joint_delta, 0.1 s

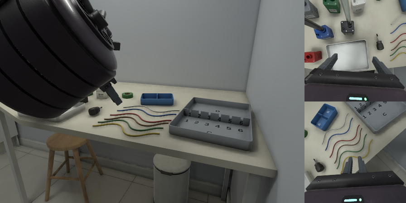R joints -2 41 -29 126 -50 -80 120, 405 -187 941, 50 -15 -85, -42 -90 -9, 16. L joints -7 -1 -8 121 -19 -102 26, 431 151 972, 24 0 -97, 0 -100 0, 110. Torso joints 844. Camera -18 -581 1123, 81 49 -32, 52 -85 0

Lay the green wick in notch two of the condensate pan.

R482345549444492424451500 L501500499500500498501500
